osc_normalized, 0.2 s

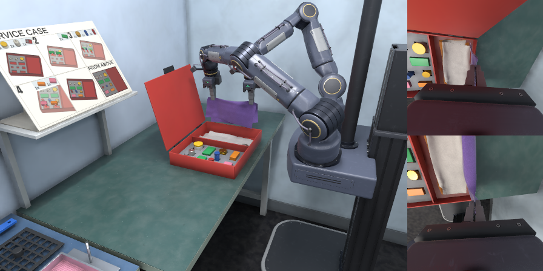R 394 -118 207, 0 -19 -98, 4 -98 19, 2. L 586 -110 207, 0 -18 -98, 4 -98 18, 2. Base. Camera 6 1180 657, 40 -81 -42, -90 -43 -3

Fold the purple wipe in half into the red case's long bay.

[0.004, 0.040, -0.003, 0.000, -0.005, -0.033, 0.94, 0.009, 0.003, -0.006, -0.010, 0.000, -0.035, 0.94, 0.000, 0.000, 0.000]
